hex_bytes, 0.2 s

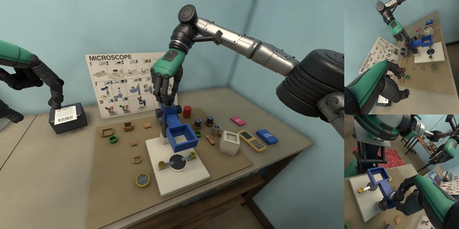R 1 208 365, 0 100 0, -60 0 -80, 29, tips 15 26 124, 24 72 125, 7 70 125, -10 40 66, -21 39 60. L -240 146 196, -1 100 0, -57 0 -82, 39, tips 15 -20 124, 24 -73 126, 6 -74 126, -10 -40 66, -22 -39 59. Base. Head -14 26. Camera 442, 3 60 80, 100 -5 0

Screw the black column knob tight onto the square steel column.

8047FE7FE80A7FCAEDDD880282D7EE7FA7CC7F48027C07EE8017FE7EA7FA7FF7E5800800800800800800991800800800800800800800800800800800800800800800800800800800800
